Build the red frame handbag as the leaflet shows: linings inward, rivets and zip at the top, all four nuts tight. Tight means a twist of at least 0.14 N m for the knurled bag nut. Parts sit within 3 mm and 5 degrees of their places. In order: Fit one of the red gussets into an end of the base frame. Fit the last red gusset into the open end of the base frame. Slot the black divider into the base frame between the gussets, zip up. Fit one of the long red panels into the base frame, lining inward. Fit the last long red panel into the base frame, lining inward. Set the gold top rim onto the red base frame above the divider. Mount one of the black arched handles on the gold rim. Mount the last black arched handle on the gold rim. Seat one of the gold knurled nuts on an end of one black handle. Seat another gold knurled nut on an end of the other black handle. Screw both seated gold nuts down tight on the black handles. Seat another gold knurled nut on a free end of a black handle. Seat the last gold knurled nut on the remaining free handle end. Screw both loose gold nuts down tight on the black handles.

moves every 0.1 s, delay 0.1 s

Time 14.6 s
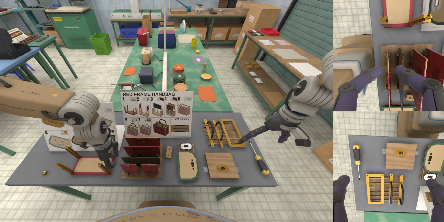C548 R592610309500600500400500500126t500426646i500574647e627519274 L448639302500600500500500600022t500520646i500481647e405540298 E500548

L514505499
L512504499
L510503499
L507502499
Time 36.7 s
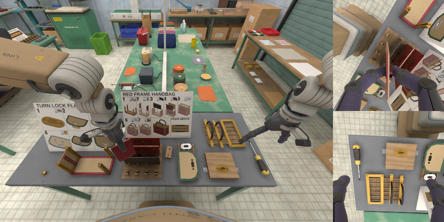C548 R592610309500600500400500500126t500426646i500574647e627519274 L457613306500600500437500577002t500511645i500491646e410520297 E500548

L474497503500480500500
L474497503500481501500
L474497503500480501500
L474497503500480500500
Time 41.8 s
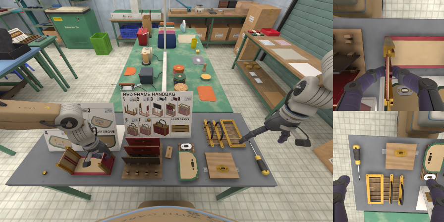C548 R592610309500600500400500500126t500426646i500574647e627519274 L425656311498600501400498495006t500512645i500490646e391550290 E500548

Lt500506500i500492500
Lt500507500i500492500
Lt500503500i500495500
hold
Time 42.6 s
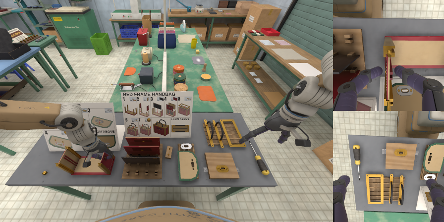C548 R593610309500600500400500500126t500426646i500574647e627519274 L425655311498600501400498495019t500518645i500483646e391550290 E500548

L502467499t500498500i500504499
L505465498499502500500t500494498i500509497
L508472498499507500500t500502501i500495502
L511484499499513501500
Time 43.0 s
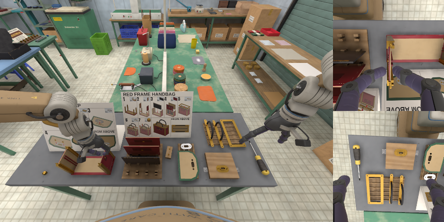C548 R593610309500600500400500500126t500426646i500574647e627519274 L427642311498600501400498499007t500513644i500490644e389542290 E500548

L513493499499517501500
L515497500499519500500
L517499499500519500500
L518500499500519500500
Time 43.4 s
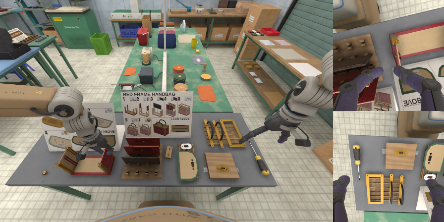C548 R592610309500600500400500500126t500426646i500574647e627519274 L433641311498600501403498524016t500517646i500484646e394541293 E500548

L518501498500519500500e518498511
L518501499499519499500
L518501499499520499500
L518500499500519499500
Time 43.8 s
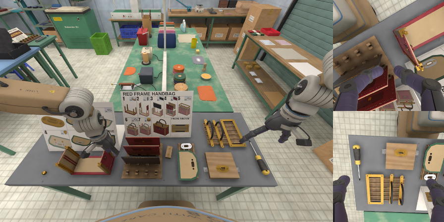C548 R592609309500600500400500500126t500426646i500574647e627519274 L441641311498600500413499550017t500517646i500484646e400540297 E500548

L518501499500519500500
L518500499500519500500
L517500499500519500500
L517501499500519500500
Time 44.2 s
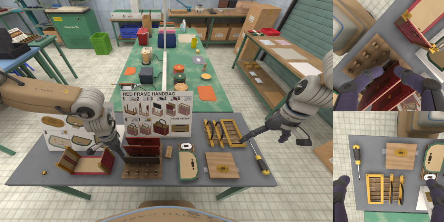C548 R592609309500600500400500500126t500426646i500574647e627519274 L449641311498600500431499572017t500517646i500484646e407540299 E500548

L517501499500519499500
L518501499500520499500
L518500498500520500500
L517501498500519500500
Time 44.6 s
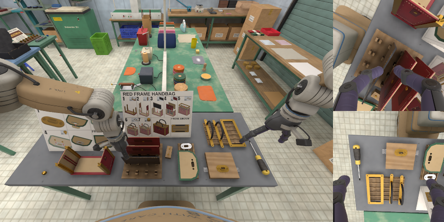C548 R592609309500600500400500500126t500426646i500574647e627519274 L456642311499600500453499588017t500517646i500484646e414541302 E500548

L518501499500519499500
L517501499500519499500e520498505
L517500499500519500500
L517500499500519500500
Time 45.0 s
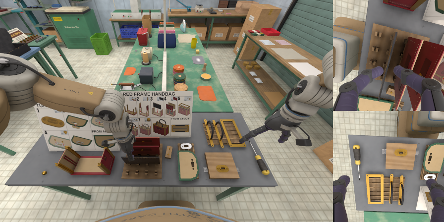C548 R592610309500600500400500500126t500426646i500574647e627519274 L464644311499600500479500598017t500517646i500484646e422540303 E500548

L516501499500518499500
L513500499500515499500
L507499499500509500500
hold
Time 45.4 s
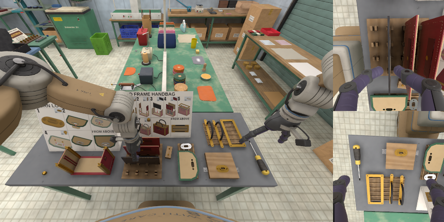C548 R592610309500600500400500500126t500426646i500574647e627519274 L469644311499600500500500600017t500517646i500484646e428540304 E500548

hold
hold
L499507498
L498515498500499499500
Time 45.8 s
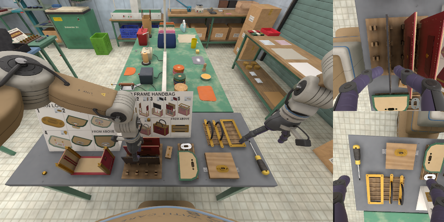C548 R592610309500600500400500500126t500426646i500574647e627519274 L469645311499600500500500600017t500517646i500484646e428541304 E500548

L498520498
L498521499
L498520499
L499518499501500499500
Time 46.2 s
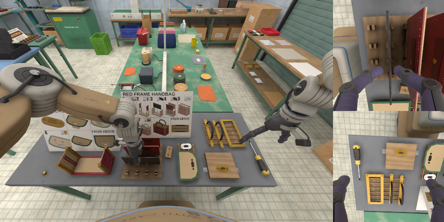C548 R592610309500600500400500500126t500426646i500574647e627519274 L469654311500600500500500600017t500517646i500484646e429548303 E500548

L499514499e500516498
L499511499e500515498
L499506498e498510498
hold
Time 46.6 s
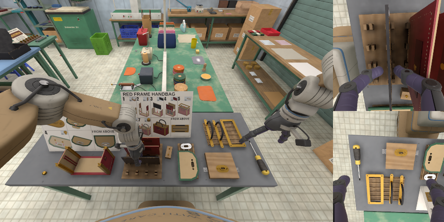C548 R592610309500600500400500500126t500426646i500574647e627519274 L469659311501600500500500600017t500517646i500484646e428553302 E500548

hold
L499498499
hold
hold
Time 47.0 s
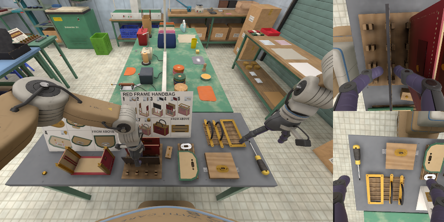C548 R592610309500600500400500500126t500426646i500574647e627519274 L469659311501600500500500600017t500517646i500484646e428554302 E500548

Lt500495500i500505500
hold
Lt500495500i500505500
Lt500495500i500505500
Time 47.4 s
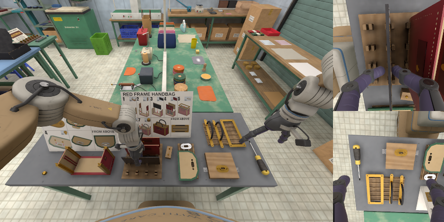C548 R592610309500600500400500500126t500426646i500574647e627519274 L469659311501600500500500600008t500512646i500488647e428554302 E500548

Lt500495500i500505500
Lt500495500i500505500
Lt500501500i500502500
Lt500494497i500510495
Lt500486493i500520489
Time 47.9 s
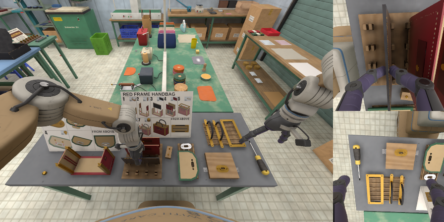C548 R592610309500600500400500500126t500426646i500574647e627519274 L469659311501600500500500600002t500509646i500491647e428554302 E500548

Lt500480490i500527484
Lt500482490
Lt500482490
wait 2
L499488499
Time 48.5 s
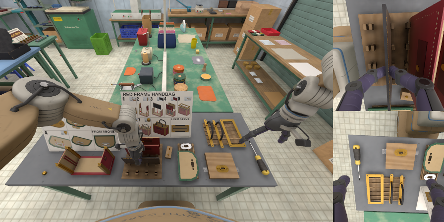C548 R592610309500600500400500500126t500426646i500574647e627519274 L469659311501600500500500600000t500507645i500492646e428554302 E500548

L499476499
L499465499
L498459499
L499455499
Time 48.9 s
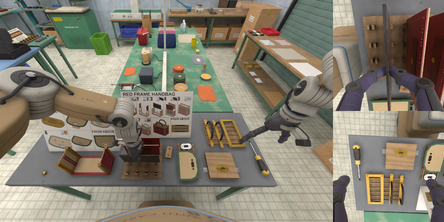C548 R592610309500600500400500500126t500426646i500574647e627519274 L469647311501600501500499600000t500507645i500492646e425545303 E500548

L499454499
L499454499
L498454499e495467497
L490457499e490467494
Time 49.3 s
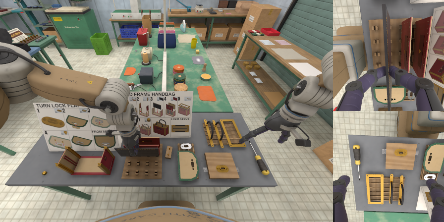C548 R592610309500600500400500500126t500426646i500574647e627519274 L469628311501600501500499600000t500507645i500492646e422532303 E500548

L480462499e481472492
L465475498
L452485499
L445494499
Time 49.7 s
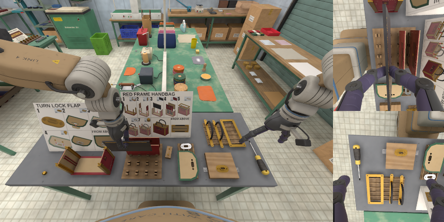C548 R592610309500600500400500500126t500426646i500574647e627519274 L456617311501600501500499600000t500507645i500492646e408524298 E500548

L445495499
L446495498
L445495498
L445495498
